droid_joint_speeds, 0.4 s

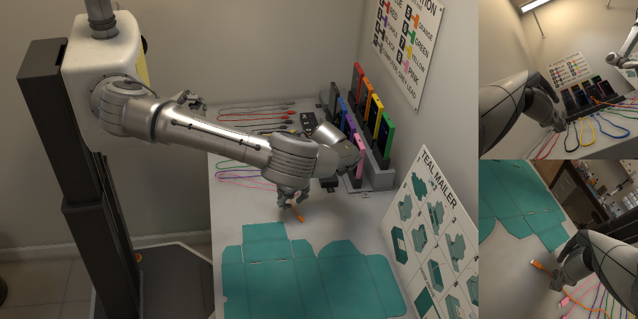R joints 74 48 -99 83 -69 83 23, 500 -206 40, 5 13 -99, -95 -29 -8, 7, tips 17 34 123, 18 68 124, 7 47 80, -10 43 72. L joints -56 19 -20 129 -2 29 13, 283 236 93, 84 -31 -45, -48 -2 -88, 8, tips 17 -33 122, 18 -69 123, 7 -47 80, -11 -44 71. Torso joints 802. Base. Camera 237 -1119 1025, 9 75 -65, 99 -15 -4

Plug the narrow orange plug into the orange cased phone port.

[0.07, -0.20, -0.15, -0.10, -0.15, 0.20, 0.05, 0.93, 0.000, 0.000, 0.000, 0.000, 0.000, 0.000, 0.000, 0.000, 0.000, 0.000, 0.000, 0.000, 0.00, 0.00, 0.00, 0.00, 0.00, 0.00, 0.00, 0.92, 0.000, 0.000, 0.000, 0.000, 0.000, 0.000, 0.000, 0.000, 0.000, 0.000, 0.000, 0.000, 0.000, 0.000, 0.000, 0.000]
